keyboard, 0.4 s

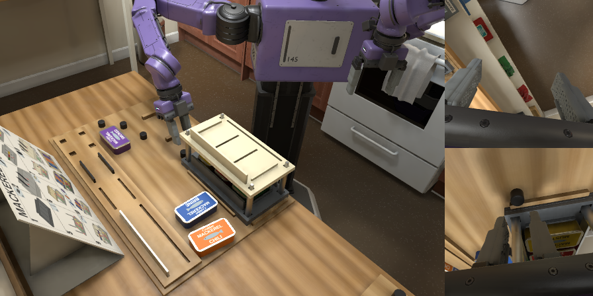R -87 678 796, 23 93 -27, 76 0 65, 30. L 403 499 805, 0 100 0, 100 0 4, 94. Base. Camera 757, 3 67 74, 100 -4 0

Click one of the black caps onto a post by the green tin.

R> f7
